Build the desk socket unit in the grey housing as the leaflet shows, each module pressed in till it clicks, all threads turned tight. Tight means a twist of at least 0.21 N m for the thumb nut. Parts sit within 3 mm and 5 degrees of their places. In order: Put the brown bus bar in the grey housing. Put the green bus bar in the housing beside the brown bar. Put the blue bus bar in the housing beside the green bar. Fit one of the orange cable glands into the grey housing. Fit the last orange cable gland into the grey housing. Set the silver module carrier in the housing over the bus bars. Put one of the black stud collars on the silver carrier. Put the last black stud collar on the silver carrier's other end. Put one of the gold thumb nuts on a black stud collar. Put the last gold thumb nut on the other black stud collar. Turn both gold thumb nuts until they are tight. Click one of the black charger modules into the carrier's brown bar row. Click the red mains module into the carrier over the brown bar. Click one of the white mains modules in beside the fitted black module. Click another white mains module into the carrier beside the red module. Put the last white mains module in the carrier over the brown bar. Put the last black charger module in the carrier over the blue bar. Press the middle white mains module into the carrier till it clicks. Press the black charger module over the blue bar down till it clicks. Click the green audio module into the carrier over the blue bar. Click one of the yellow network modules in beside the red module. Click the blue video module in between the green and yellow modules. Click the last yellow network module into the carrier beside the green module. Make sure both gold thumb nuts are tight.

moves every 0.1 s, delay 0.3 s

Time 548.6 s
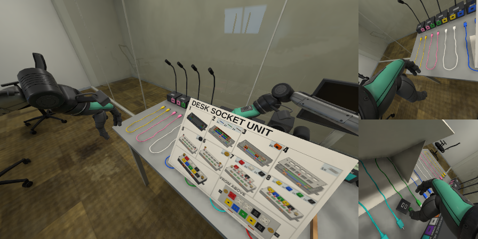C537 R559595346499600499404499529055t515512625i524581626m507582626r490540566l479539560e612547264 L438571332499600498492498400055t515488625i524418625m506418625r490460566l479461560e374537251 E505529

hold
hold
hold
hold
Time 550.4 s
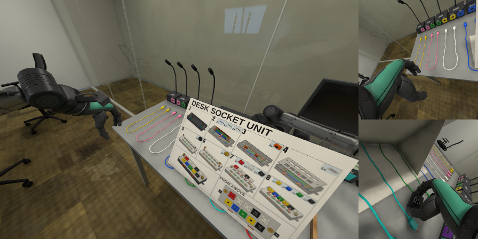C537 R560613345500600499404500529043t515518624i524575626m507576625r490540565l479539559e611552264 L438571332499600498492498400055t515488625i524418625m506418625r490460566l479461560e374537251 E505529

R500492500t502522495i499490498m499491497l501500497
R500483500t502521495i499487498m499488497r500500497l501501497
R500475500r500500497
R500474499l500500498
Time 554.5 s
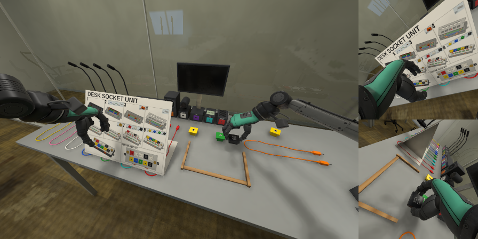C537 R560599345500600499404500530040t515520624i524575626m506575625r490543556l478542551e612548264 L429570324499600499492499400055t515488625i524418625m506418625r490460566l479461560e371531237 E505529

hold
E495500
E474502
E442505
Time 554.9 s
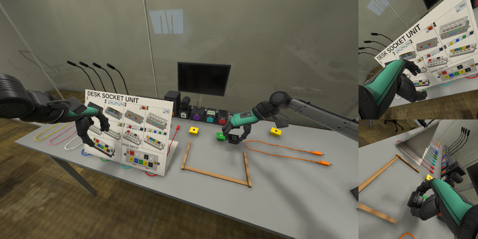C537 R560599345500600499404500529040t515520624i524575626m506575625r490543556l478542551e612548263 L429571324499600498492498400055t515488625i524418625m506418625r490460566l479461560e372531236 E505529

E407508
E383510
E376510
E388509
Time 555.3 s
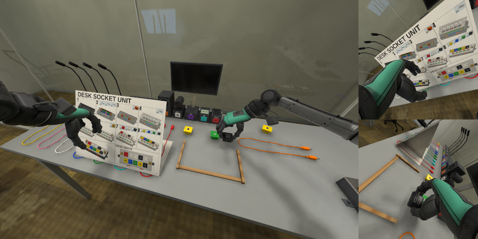C538 R550599350500600499402500522040t515520624i524575626m506575625r490543556l478542551e609548272 L422571318499600498500498400055t515488625i524418625m506418625r490460566l479461560e372531226 E501529

E419506
hold
hold
hold
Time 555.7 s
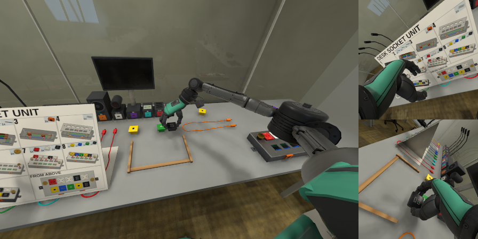C539 R489599360501600499403500475040t515520624i524575626m506575625r490543556l478542551e577548318 L389570273500600498545498411055t515488625i524418625m506418625r490460566l479461560e387531168 E473531

hold
hold
hold
hold
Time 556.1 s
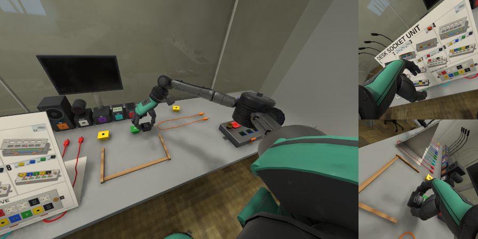C539 R469599356501600499408500460040t515520624i524575626m506575625r490543556l478542551e562548329 L384570255500600498559498419055t515488625i524418625m506418625r490460566l479461560e397531151 E464532

R509490501500504500500
R520481503500510500500
R540480507500521500500t501521495i498487497
R557488509500530500500
R568495511500534501500
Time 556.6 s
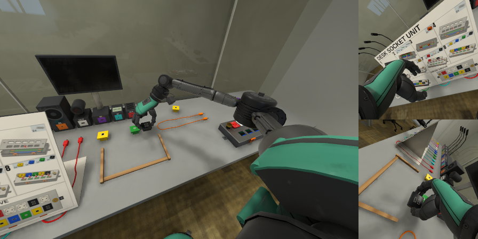C539 R471596357501600499407501463040t515520624i524575626m506575625r490543556l478542551e563547328 L384570255501600498559498419055t515488625i524418625m506418625r490460566l479461560e398531150 E464532

R570498511500535501500
R570498511500536500500
R569498511499536500500
R569499511499535500500
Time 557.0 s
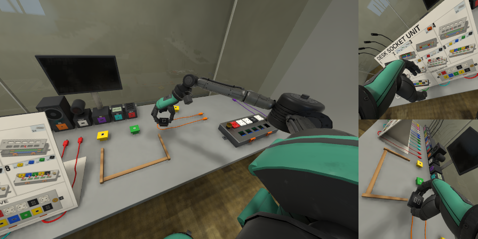C539 R493592361500600500400500503040t515520624i523574625m506575625r490543556l478542551e585542320 L384570255500600498559498419055t515488625i524418625m506418625r490460566l479461560e397531151 E464532

R569499511500535500500e532484457
R570499511500536500500e527485456
R569498511500536500500e520486461
R570500511499535499500e515486465
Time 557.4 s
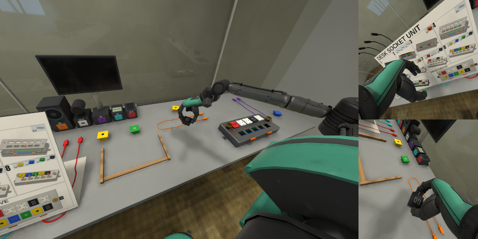C539 R522592365500600499414500552040t515520624i523574625m506575625r490543556l478542551e605534302 L384570255501600498559498419055t515488625i524418625m506418625r490460566l479461560e398531151 E464532

R569498512500535500500e511487469
R569499511500536500500e509490472
R569498510500536500500
R569498510500536500500
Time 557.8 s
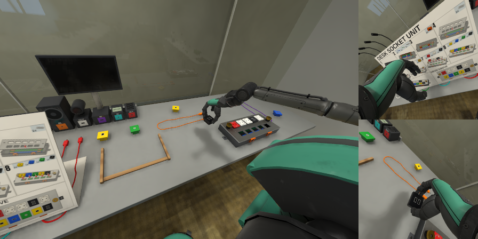C539 R550591370499600499450500587040t515520624i523574625m506575625r490543556l478542551e614528286 L384570255500600498559498419055t515488625i524418625m506418625r490460566l479461560e398531151 E464532

R569499510500536499500
R569499511500536499500
R569499511500536500500e500501500
R570499511500536500500e499504506
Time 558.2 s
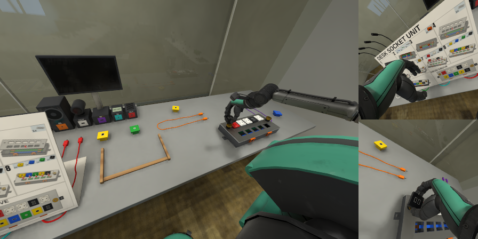C539 R579591374499600500499500600040t515520624i523574625m506575625r490543556l478542551e617524276 L384570255500600498559498419055t515488625i524418625m506418625r490460566l479461560e398531151 E464532

R569499511500536499500e498504511
R569499511499535499500e496504516
R567500511500535500500e495506521
R566505510500535500500e493511527
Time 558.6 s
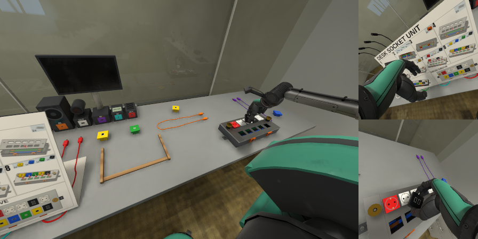C539 R607590379499600501548500588040t515520624i523574625m506575625r490543556l478542551e617524275 L384570255500600498559498419055t515488625i524418625m506418625r490460566l479461560e398531151 E464532

R561511509500533499500e490512531
R543519507500523499500
R523522505500513499500
R507516502
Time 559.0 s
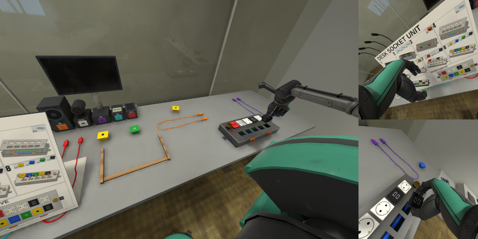C539 R635591383499600501584500554040t515520624i523574625m506575625r490543556l478542551e615527282 L384570255500600498559498419055t515488625i524418625m506418625r490460566l479461560e398531151 E464532

R501506501
hold
hold
hold
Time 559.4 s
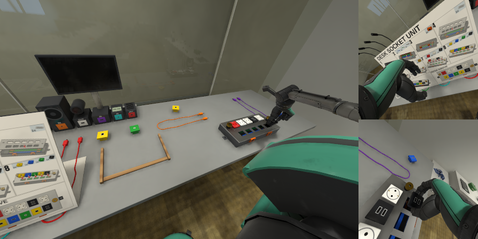C539 R644598384500600501592500539040t515520624i523574625m506575625r490543556l478542551e612530290 L384570255500600498559498419055t515488625i524418625m506418625r490460566l479461560e398531150 E464532

hold
R499500500
R498500500
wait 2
R500500500
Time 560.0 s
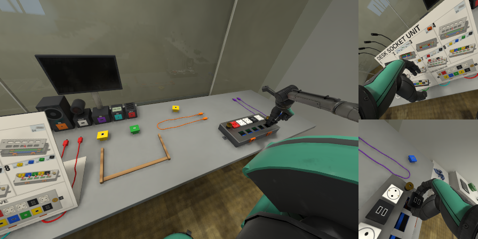C539 R644598385500600501592499540040t515520624i523574625m506575625r490543556l478542551e612530290 L384570255500600498559498419055t515488625i524418625m506418625r490460566l479461560e398531151 E464532

hold
R499502500
R497504501499501501500
R496507502
R498508502
R499509501
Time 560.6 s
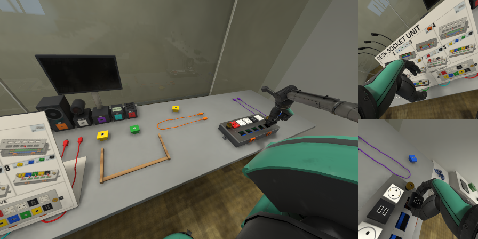C539 R644599385500600501592499540040t515520624i523574625m506575625r490543556l478542551e612530291 L384570255500600498559498419055t515488625i524418625m506418625r490460566l479461560e398531151 E464532

R500509500
R500507499
hold
hold
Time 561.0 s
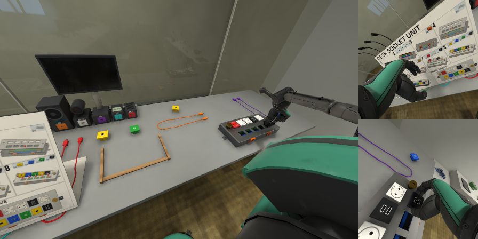C539 R643602385499600500592501539040t515520624i523574625m506575625r490543556l478542551e611531292 L384570255500600498559498419055t515488625i524418625m506418625r490460566l479461560e398531151 E464532

hold
hold
hold
hold
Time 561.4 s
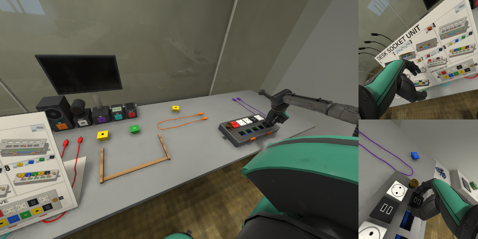C539 R643604385499600500592501539040t515520624i523574625m506575625r490543556l478542551e611531293 L384570255500600498559498419055t515488625i524418625m506418625r490460566l479461560e398531151 E464532

R501499500
hold
hold
hold
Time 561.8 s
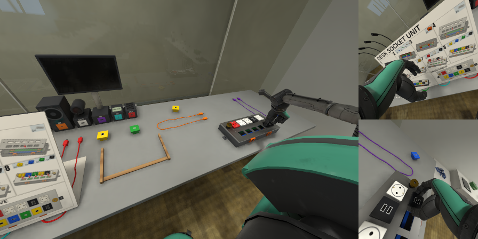C539 R643604385499600500592501539040t515520624i523574625m506575625r490543556l478542551e611531293 L384570255500600498559498419055t515488625i524418625m506418625r490460566l479461560e398531151 E464532

R500500499t501512498i499493499m500494499
R500501499t500501500i500499500m500499500
Rt500499500i500501500m500501500
R500500500t500499500i500502500m500502500
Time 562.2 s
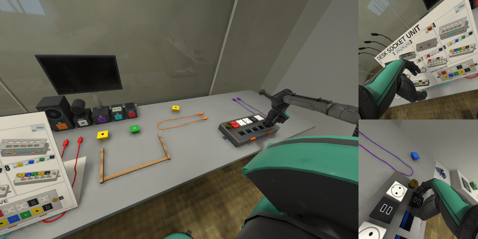C539 R643604385499600500592501539040t515520624i523574625m506575625r490543556l478542551e611531293 L384570255500600498559498419055t515488625i524418625m506418625r490460566l479461560e398531151 E464532

Rt500499500i500502500m500502500
Rt500498500i500503500m500503500
R500499500t500497500
R500496500i500501500m500501500r500499501l500499501
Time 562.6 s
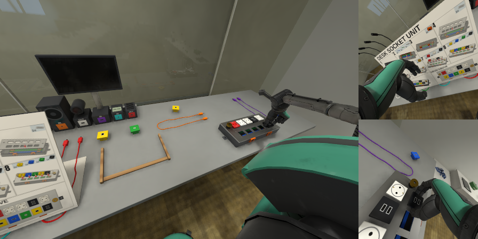C539 R643604385499600500592501539044t515518625i523576625m506577625r490543556l478542551e611531293 L384570255500600498559498419055t515488625i524418625m506418625r490460566l479461560e398531151 E464532

R500489500r500497503l500500503
R498483498r500498506l500499504
R486487493501500501500r500499504
R474495488503500502500r500500503l501498504
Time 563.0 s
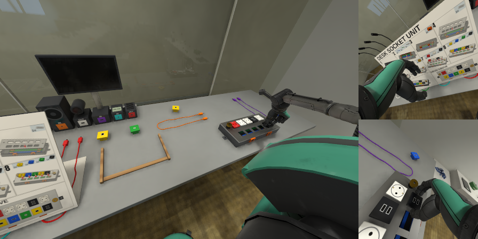C539 R643603385499600500592501539049t515515625i523579625m507579626r490542557l478541552e611531293 L384570255500600498559498419055t515488625i524418625m506418625r490460566l479461560e398531151 E464532

R479504490r500500502
R491509495r500500502l501499503
R499513500r500500502
R500513501r500500502
